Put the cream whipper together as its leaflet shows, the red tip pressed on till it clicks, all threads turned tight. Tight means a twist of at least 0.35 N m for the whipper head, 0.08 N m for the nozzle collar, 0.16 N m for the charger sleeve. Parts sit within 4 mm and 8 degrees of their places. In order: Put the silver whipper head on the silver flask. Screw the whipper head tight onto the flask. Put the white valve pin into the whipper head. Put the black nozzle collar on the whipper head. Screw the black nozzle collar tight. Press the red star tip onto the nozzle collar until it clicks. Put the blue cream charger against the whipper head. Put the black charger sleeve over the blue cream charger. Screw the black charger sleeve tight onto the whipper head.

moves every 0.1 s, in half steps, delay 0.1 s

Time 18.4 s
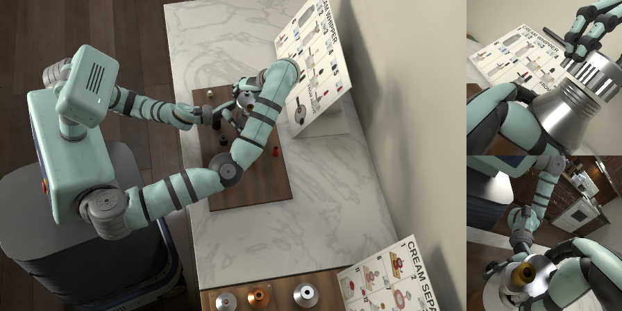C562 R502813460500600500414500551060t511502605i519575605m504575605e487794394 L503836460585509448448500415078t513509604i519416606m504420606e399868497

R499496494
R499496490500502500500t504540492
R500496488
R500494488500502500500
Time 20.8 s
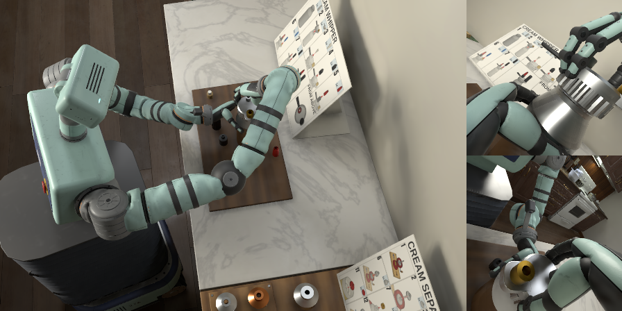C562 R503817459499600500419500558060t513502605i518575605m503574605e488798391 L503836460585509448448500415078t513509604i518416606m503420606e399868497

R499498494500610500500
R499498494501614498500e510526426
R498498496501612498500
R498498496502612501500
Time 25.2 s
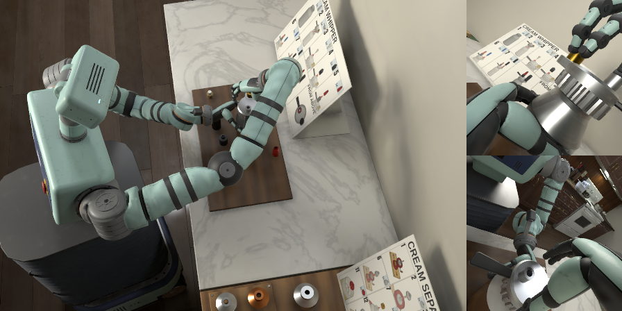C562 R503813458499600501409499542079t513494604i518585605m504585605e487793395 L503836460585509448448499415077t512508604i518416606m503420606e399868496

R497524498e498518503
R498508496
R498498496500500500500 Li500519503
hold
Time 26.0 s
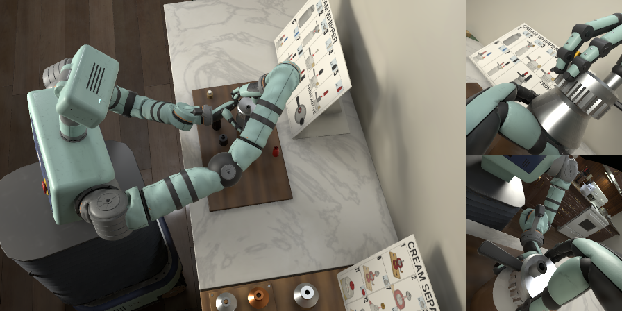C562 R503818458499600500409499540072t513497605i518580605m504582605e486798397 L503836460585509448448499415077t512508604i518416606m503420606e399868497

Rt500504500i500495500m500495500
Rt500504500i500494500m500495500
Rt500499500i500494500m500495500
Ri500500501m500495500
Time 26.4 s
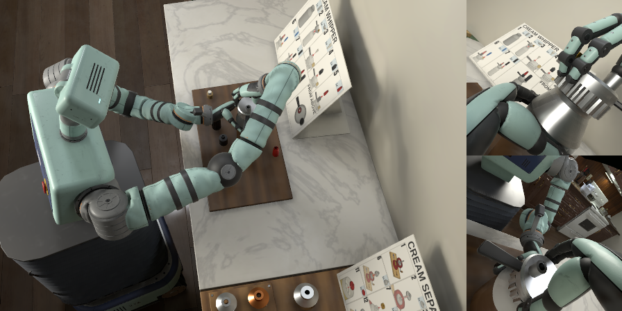C562 R503818458499600500409499540064t513500605i518576605m504576605e486798397 L503836460585509448448499415077t512508604i518416606m503420606e399868497

Rt500501500i500499500m499500500
Rt500515501i500492500m500498500
Rt501530498i500481498m500493499
Rt503542493i499473496m500487498
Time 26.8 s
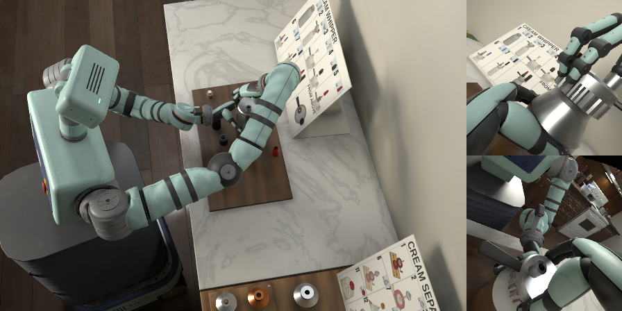C562 R503818458499600500409499540062t513500605i518575605m503575605e486798397 L503836460585509448448499415077t512508604i518416606m503419606e399868496

R497496498500504500500t503540493m500487498
R497496498500540500500t503540493i499472496m501486498
R497498498500586500500
R498498496500610500500
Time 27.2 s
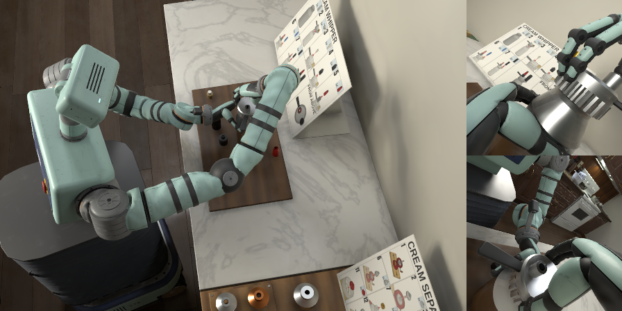C562 R503818459500600499419500559060t511502605i518574605m503574605e487801394 L503836460585509448448499415077t512508604i518416606m503420606e399868497

R501498496503616499500
R499498497503616499500e508534433
R498498496502616501500
R498498496500616500500e505488463
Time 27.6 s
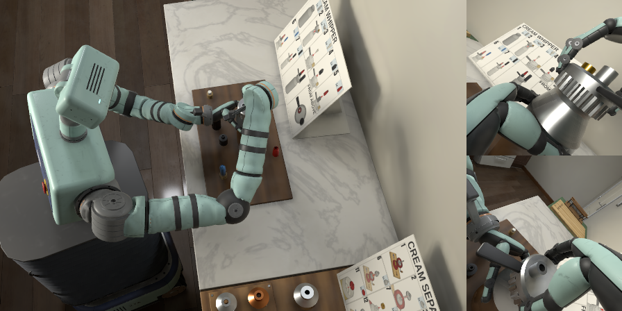C562 R503818458500600500493500600060t511502605i519574605m504575605e491811377 L503836459585509448448500415077t512508604i518416606m503419606e399868497

R497498498500618500500t506539493m500486498
R497498498500618500500
R497498498500616500500
R497498498500616500500
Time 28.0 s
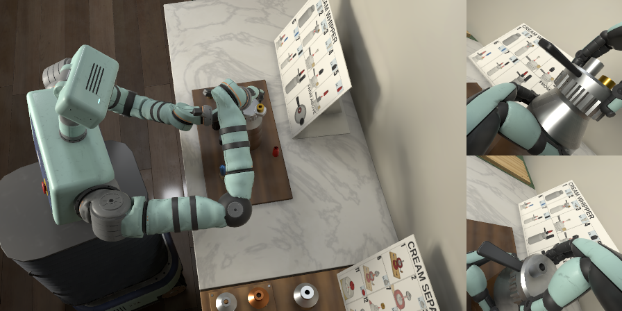C562 R503818458500600501573499569060t512503605i518575605m504575605e492804372 L503836459585509448448500415077t512508604i518416606m503419606e399868497

R496498499497618501500
R496500499497618501500
R493500500497616501500e450378584
R494500498497612501500e424370594 Le503500502
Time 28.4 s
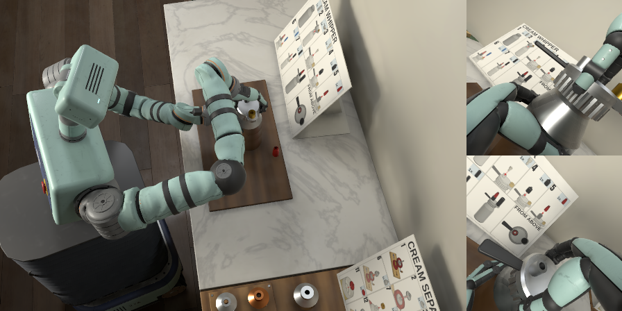C562 R503818458500600501599500489060t513503605i518575605m504575605e489782384 L503836459585509448448500415077t512508604i518416606m503419606e399868497

R495502497497610501500e400384605
R498498499500582500500e414428585
R500496500501538498500
R499496497
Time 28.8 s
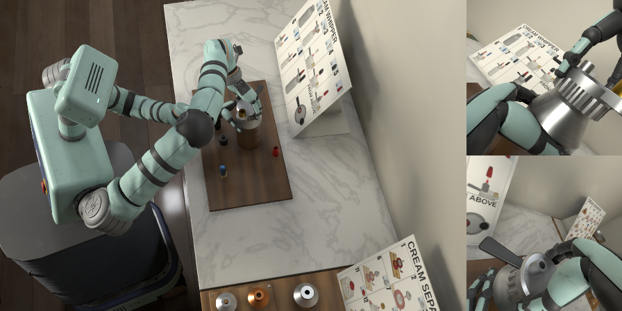C562 R502818458500600500571500429060t515503605i519575605m504575605e471759403 L503836460585508448448499415077t512508604i518416606m503419606e399868497

hold
Rt501536494i498472496m500487498
Rt500518499i499486499m500494499
Rt500499500i501500500m501500500e494498506
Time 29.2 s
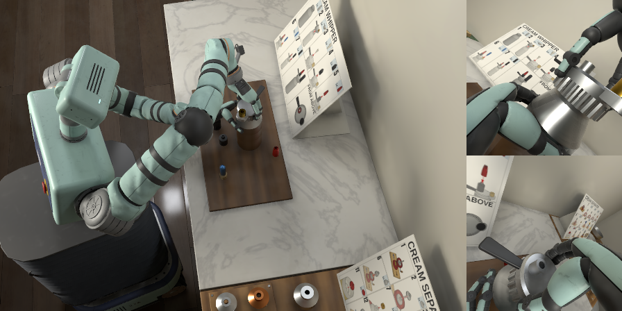C562 R503818458500600500570500428060t515503605i518575605m503575605e469758404 L503836460585509448448499415077t512508604i518416606m503419606e399868497

Ri500501500m500501500
Rt500499500i500502500m500502500e494498506
R498490496500470500500t500499500i499502500m500502500
R499482497500424500500t500497500i500502500m500503500
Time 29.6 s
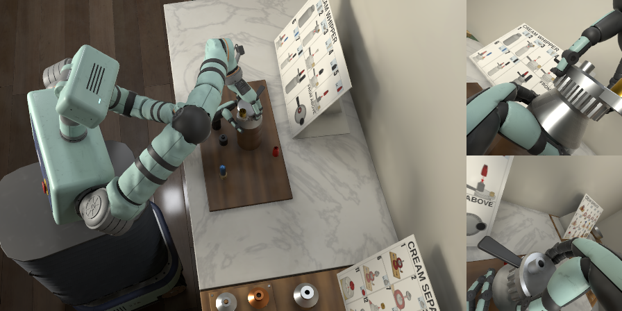C562 R503818458500600500572500430065t515500605i519578605m503577605e468756404 L503836460585509448448499415077t512508604i518416606m503419606e399868497

R499464497500398500500t499494500i500506500m500508500
R499444497500390500500t498495500i499507500m500507500
R499442497503388499500i499504500e557542394
R499456497503388499500 Li501518503m500514500
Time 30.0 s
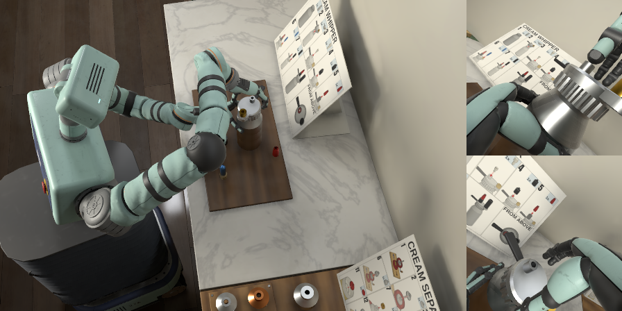C562 R503810458500600500600500500078t514494605i518586605m504584605e477756386 L503836460585509448448499415077t512508604i518416606m503419606e399868497

R502476497500388500500t499500500
R501490498500388500500i500499500
R501496498502388501500
R500498500502388501500
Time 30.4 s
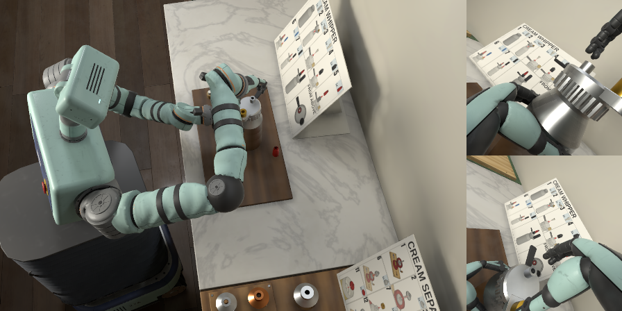C562 R503805458501600500566500575078t513494605i518585605m504585605e487770368 L503836460585509448448499415077t512507604i518416606m503419606e399868497

R500498500501388503500
R499500502501388503500
R499512502501388503500
R498532503499388502500
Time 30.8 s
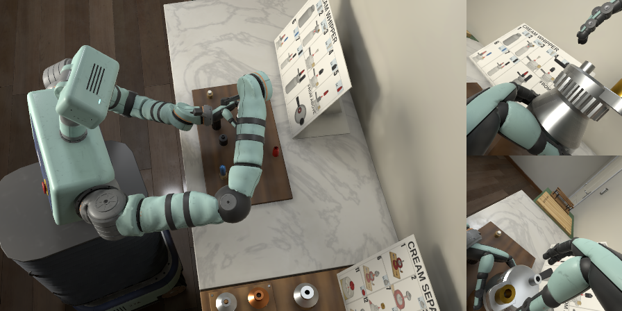C562 R503806458501600500488500599078t513494605i518584605m504585605e491784367 L503836459585509448448499415077t512507604i518416606m503419606e399868497

R496550502499388502500
R494560501499388502500
R494548501500416500500
R494522501500462500500
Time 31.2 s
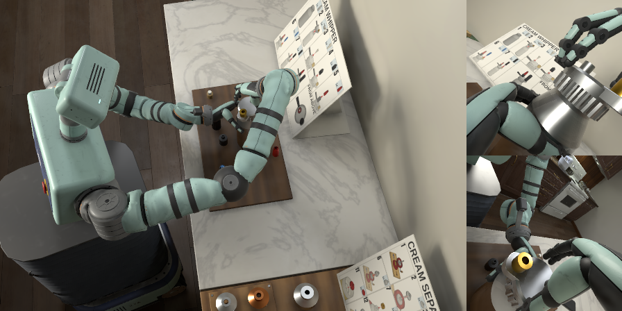C562 R503816458500600501419499559078t513494605i518584605m504585605e490793384 L503836460585509448448499415077t512507604i518416606m503419606e399868497

hold
hold
hold
R497498501
